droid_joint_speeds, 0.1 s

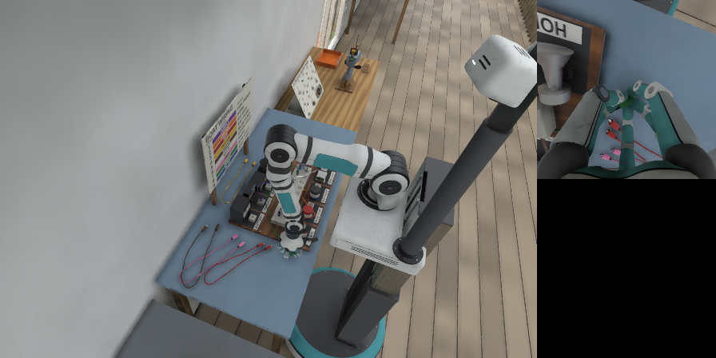R joints -15 72 125 0 -17 -38, 316 71 844, 0 0 -100, 60 80 0, 12, tips 0 -10 144, 17 -7 147, 8 14 146, -7 14 145, -18 -8 147. Torso joints 954. Base. Camera 178 816 2196, 22 -62 -76, -93 -38 4

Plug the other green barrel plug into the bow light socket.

[-0.02, 0.00, 0.00, 0.01, 0.01, -0.08, 1.00, 0.000, 0.000, 0.000, 0.000, 0.000, 0.000, 0.012, -0.012, 0.010, -0.012, -0.001, 0.000, 0.000, 0.000, 0.000, 0.001, 0.000, 0.000, 0.00]
